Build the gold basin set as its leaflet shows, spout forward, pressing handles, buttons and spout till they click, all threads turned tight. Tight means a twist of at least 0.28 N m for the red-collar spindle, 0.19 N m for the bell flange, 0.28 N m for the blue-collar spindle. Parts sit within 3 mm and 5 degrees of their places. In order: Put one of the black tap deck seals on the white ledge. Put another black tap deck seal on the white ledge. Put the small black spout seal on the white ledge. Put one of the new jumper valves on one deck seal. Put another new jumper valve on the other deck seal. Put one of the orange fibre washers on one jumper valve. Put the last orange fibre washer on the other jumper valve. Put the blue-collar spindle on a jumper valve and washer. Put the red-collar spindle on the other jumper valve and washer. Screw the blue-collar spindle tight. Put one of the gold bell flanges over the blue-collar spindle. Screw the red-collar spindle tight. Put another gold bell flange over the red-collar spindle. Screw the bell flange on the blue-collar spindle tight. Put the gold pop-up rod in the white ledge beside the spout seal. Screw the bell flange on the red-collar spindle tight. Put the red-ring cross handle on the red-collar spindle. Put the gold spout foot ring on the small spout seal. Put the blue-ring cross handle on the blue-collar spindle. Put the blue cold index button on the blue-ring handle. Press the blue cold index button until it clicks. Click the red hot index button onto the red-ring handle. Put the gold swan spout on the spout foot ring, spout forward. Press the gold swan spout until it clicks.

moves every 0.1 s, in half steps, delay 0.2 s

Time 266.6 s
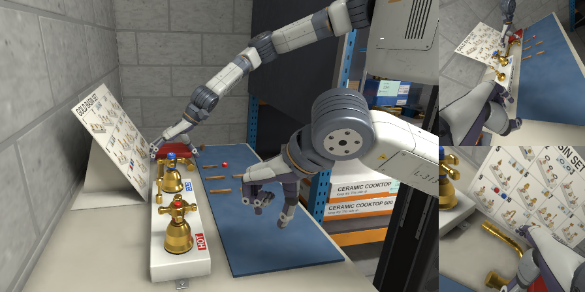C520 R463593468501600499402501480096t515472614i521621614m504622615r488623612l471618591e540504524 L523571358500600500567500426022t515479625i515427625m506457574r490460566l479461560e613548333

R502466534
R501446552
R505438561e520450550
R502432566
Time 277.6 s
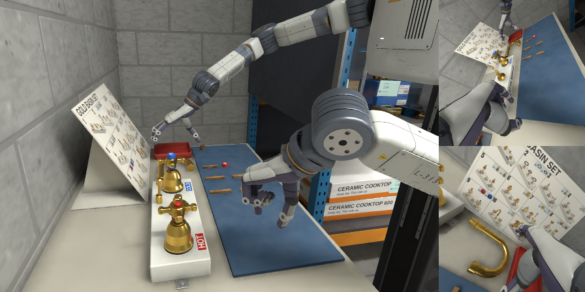C520 R464579482501600498402501480096t515472614i521621614m504622615r488623612l471618591e545493537 L523571358500600500567500426022t515479625i515427625m506457574r490460566l479461560e613548333

R501474523
R499490510
hold
hold
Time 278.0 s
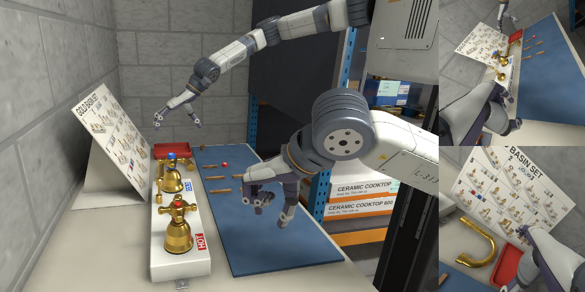C520 R464571489501600498402501480096t515472614i521621614m504622615r488623612l471618591e548489540 L523571358500600500567500426022t515479625i515427625m506457574r490460566l479461560e613548333

hold
hold
R501516484
R498534466
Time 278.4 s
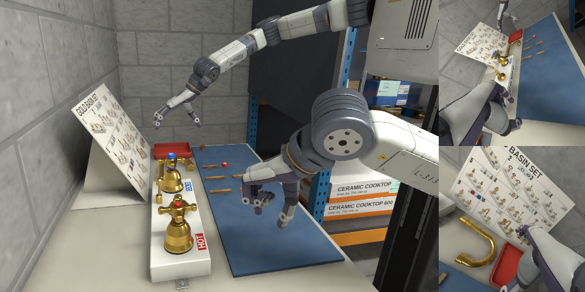C520 R464571489501600498402501480096t515472614i521621614m504622615r488623612l471618591e548489540 L523571358500600500567500426022t515479625i515427625m506457574r490460566l479461560e613548333

R497554446
R495562439
R496568435
R497564438e470538446
